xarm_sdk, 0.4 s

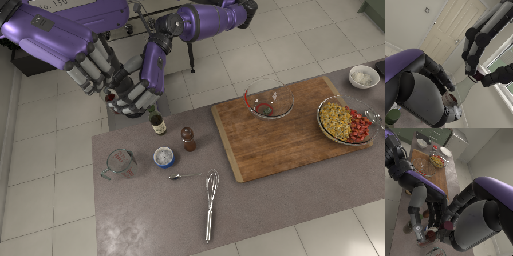R 653 133 457, 0 0 -100, 46 89 0, 21, tips 26 58 217, 37 105 220, 7 107 220, -22 99 213, -48 103 191. L 657 141 342, 16 -94 -31, -98 -17 0, 45, tips 27 -45 218, 36 -115 219, 7 -116 219, -22 -111 212, -48 -114 191. Camera 1208 353 990, -47 4 -88, 25 96 -9
right.set_servo_cartesian([653.2, 133.2, 456.5, 179.8, 0.2, 152.7])
right.set_gripper_position(106)
right.move_thumb(26.4, 58.4, 217.1)
right.move_index(36.9, 104.6, 219.8)
right.move_middle(7.1, 106.6, 219.7)
right.move_ring(-21.7, 99.4, 212.9)
right.move_little(-48.4, 102.8, 191.0)
left.set_servo_cartesian([656.9, 140.9, 342.5, 179.3, -72.0, -79.3])
left.set_gripper_position(225)
left.move_thumb(26.7, -45.2, 217.8)
left.move_index(36.3, -115.4, 219.4)
left.move_middle(7.2, -116.5, 219.4)
left.move_ring(-21.7, -111.0, 212.4)
left.move_little(-48.1, -114.2, 191.0)

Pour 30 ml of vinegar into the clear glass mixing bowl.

right.set_servo_cartesian([653.6, 133.2, 456.5, 179.9, 0.2, 152.6])
right.set_gripper_position(144)
right.move_thumb(26.2, 55.5, 217.4)
right.move_index(37.0, 109.5, 220.1)
right.move_middle(6.9, 111.2, 220.0)
right.move_ring(-21.7, 104.5, 212.9)
right.move_little(-48.4, 108.0, 191.0)
left.set_servo_cartesian([656.4, 141.1, 343.5, 179.5, -72.0, -79.6])
left.set_gripper_position(152)
left.move_thumb(29.0, -71.0, 211.6)
left.move_index(35.9, -101.1, 216.2)
left.move_middle(7.1, -108.5, 217.1)
left.move_ring(-21.6, -109.7, 211.8)
left.move_little(-48.1, -114.1, 191.0)
